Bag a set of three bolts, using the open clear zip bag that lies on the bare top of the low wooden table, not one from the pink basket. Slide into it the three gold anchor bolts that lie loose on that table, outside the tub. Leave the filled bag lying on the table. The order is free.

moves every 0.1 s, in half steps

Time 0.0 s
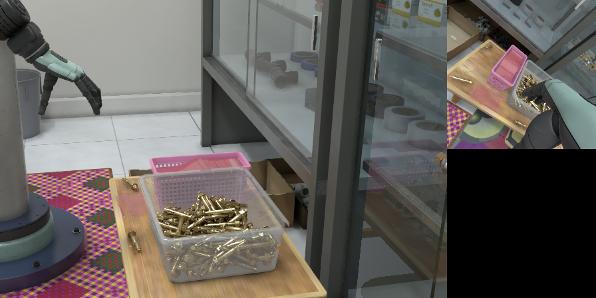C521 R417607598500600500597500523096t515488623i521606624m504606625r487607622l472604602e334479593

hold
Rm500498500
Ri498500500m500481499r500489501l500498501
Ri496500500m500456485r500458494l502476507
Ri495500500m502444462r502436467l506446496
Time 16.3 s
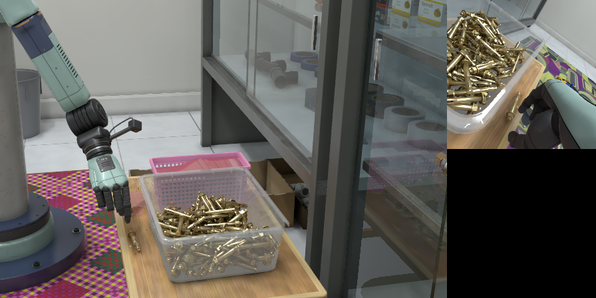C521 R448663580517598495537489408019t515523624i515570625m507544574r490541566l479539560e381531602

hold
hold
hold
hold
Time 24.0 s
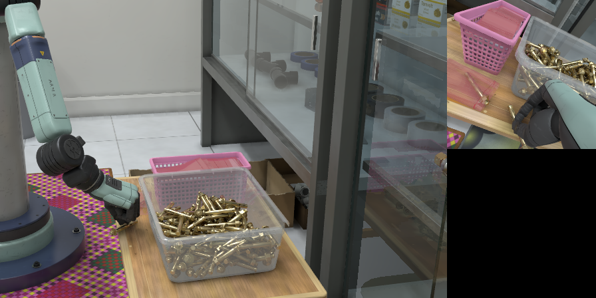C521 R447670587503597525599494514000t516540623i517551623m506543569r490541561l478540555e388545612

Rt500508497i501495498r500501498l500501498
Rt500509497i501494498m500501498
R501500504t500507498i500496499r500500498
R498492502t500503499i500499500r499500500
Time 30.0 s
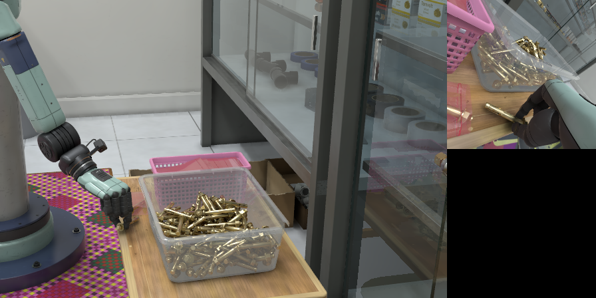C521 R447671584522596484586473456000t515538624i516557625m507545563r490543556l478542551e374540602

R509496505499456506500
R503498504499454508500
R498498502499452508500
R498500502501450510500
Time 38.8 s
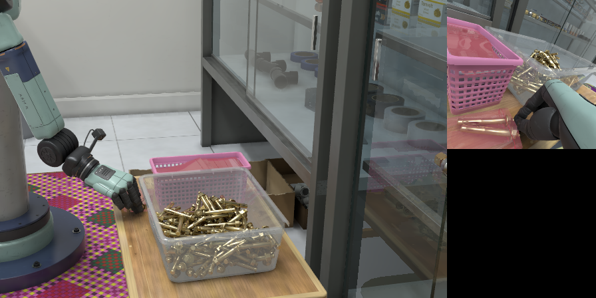C521 R452671605544589512577469444000t513544624i517552626m506545564r490542557l479541552e373546606

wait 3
Rt503504498i501493498l500500501
Rt502500499i501497499m500499503r500499502l501499502
Rt502499499i501498500m500499505r500498505l501499504
Rt502504498i501494498m500499506l501499504
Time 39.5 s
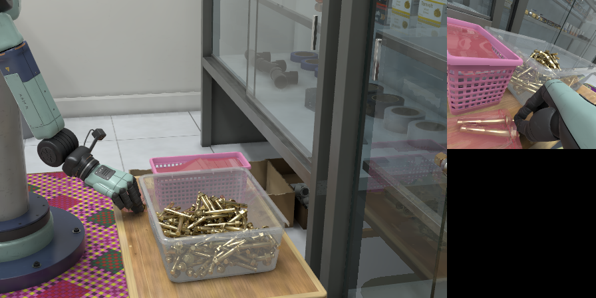C521 R452671605544589512577469444000t513543624i517553626m506544566r490542558l478541553e373546606

Rt503511496i502487495
Rt503518494i503480492m500500499r500501499l501500500
Rt503520493i503479491m500500497r500501497l500501498
hold
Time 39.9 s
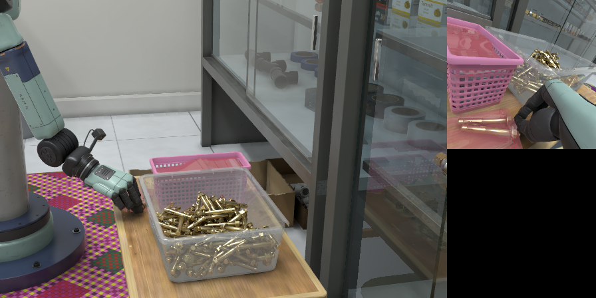C521 R452671606544589512577469444000t513544624i516552626m506544567r490542560l479540554e373546606

Ri504478491m500500497r500501497l500500498
Rt505519493m500500497l500501498
Rr500501498
Rm500501498l500501498
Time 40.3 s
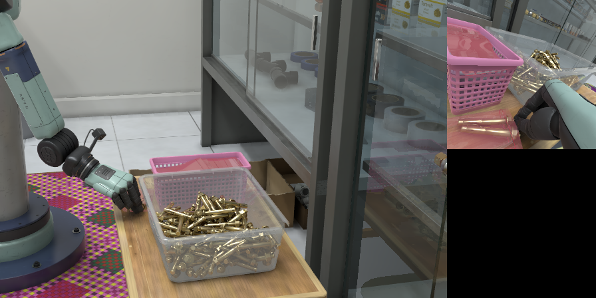C521 R452671606544589512577469444000t512544624i517551626m506544564r490543557l478542552e373546605

Rt503501499i500497499m500500502r500499501l501499501
Rt502499499i500499500m500499505r500498504l501498504
Rm500499507r500498506l501498505
R500502500t502501499i501495499l500499504
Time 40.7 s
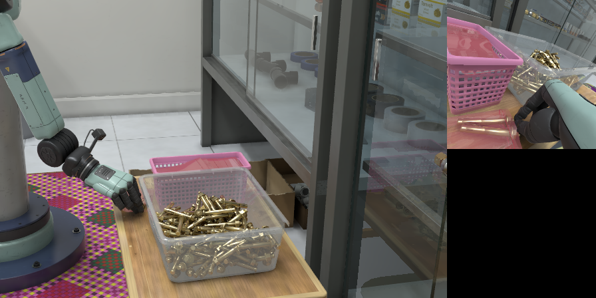C521 R452671605544589512577469444000t513543623i517553626m506543569r490541561l479540555e373546606

Rt503510497i503487495m500500502r500500502
R500500498t504518494i504480492m500500498r500501498l500501499
R494492489t504519493i503479491m500500497r500500497l501501498
R487482476i502480491r500500498
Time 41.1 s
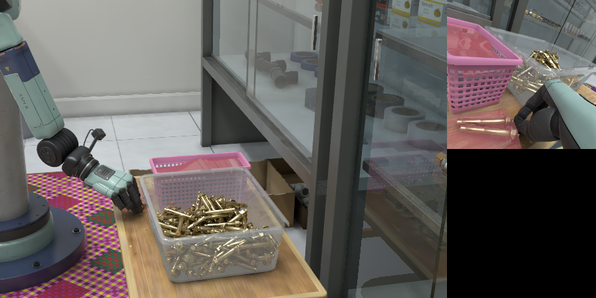C521 R452671605544589512577469444000t510544624i517551625m506544568r490541560l479541555e373546605

R474460475498494500500t505511496i503488495m500500501r500499500l501500500
R466442488494486501500t505494500i500505500m500500504r500500502l500500502
R463424523488466500500t505483500i498518501m500500506l500500503
R461416558482448502500t503481500i499517500m500500505r500500502
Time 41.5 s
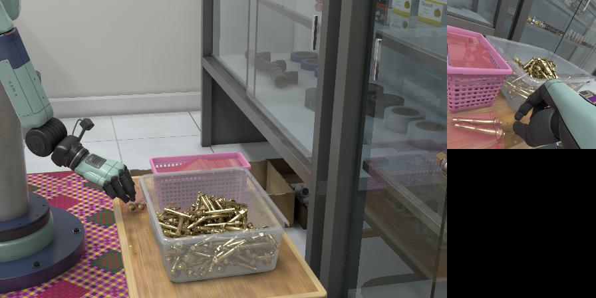C521 R446662604543590513583467454001t515536624i517560626m506543572r490541562l479540557e371537600

R465414587478432503500t501483501i498515500r500500502e523398473
R473416602474426503500l500500501
R497428609474422503500t500496500r500500502
R523444614473420506500t500499500i499501500r500500502l500499501
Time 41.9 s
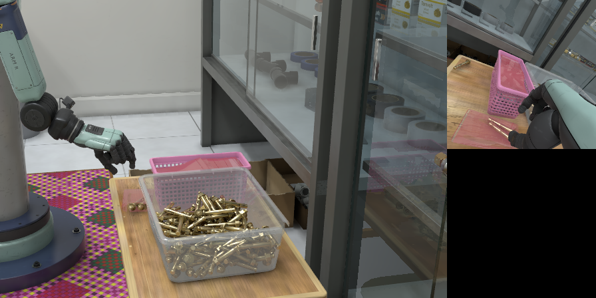C521 R443649620535592515594465495019t515523624i516570626m506543574r490541564l479540558e376521597

R554464616473420506500
R574480613473422508500r500500502
R593496603475432507500l500499501e627472572
R605510593477442509500t500501500e622488582
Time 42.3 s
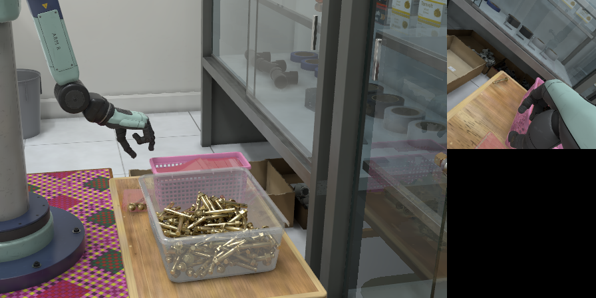C521 R454646638524596513588472539019t515523624i515570626m506543574r490541566l478539559e396512605

R614524585479452509500
R622530580479458509500
R623536574479466509500
R626540568481472509500
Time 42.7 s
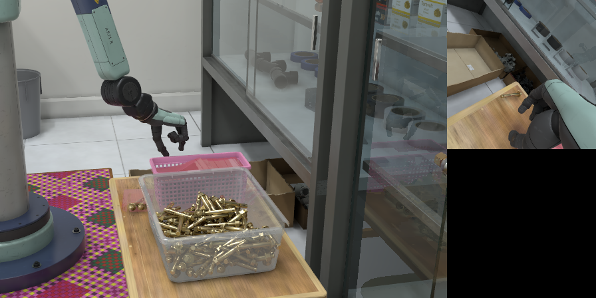C521 R473651651517598507577483562018t515524624i515570626m506543574r490541566l478539560e415513622

R625546562483478508500
R627548558483482508500
R627550556483484508500
R622546554483484508500
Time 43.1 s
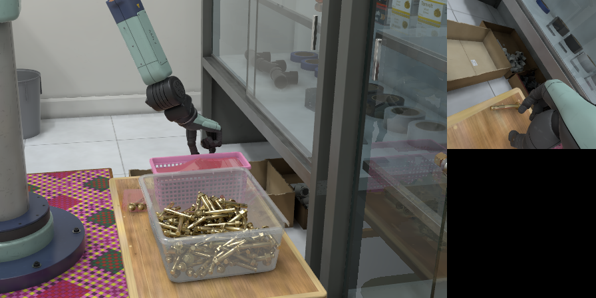C521 R494659660511599499570493571018t515524624i515570626m506543574r490541566l478539560e429522645

R592534542
R552518525
R517506508
hold
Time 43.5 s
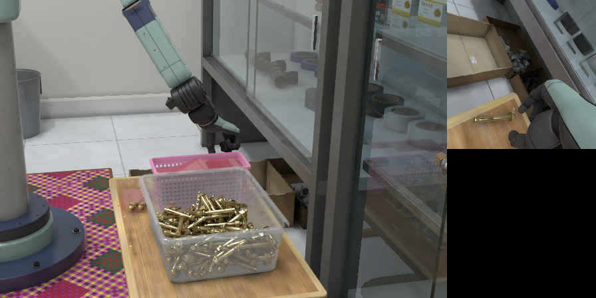C521 R503662664509599496567497574018t515524624i515570626m506543574r490541566l478539560e432532659

hold
hold
R500500500
R500502500
R497516508500498500500
